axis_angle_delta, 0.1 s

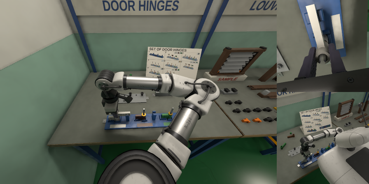R 542 108 84, 0 0 -100, -100 -1 0, 24. Base. Camera 252 -4 520, 72 -3 -69, -4 -100 0

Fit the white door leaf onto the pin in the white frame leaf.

position: 0.0 0.0 -0.1; rotation: -0.80 -0.59 0.07 0.1; gripper: 3.7
base: 0.0 0.0 0.0
